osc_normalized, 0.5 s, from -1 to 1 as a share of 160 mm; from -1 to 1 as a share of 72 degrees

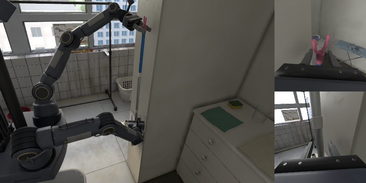R 635 161 841, 21 97 -9, 98 -21 0, 47. L 641 133 1468, 64 -72 -28, -74 -67 0, 47. Base. Camera 344 -795 1715, 24 80 -55, 97 -24 7

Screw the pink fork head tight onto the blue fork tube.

[-0.120, -0.369, 0.002, 0.002, -0.002, 0.000, -0.27, -0.293, 0.276, 0.001, 0.000, 0.000, 0.000, -0.27, 0.000, 0.000, 0.000]
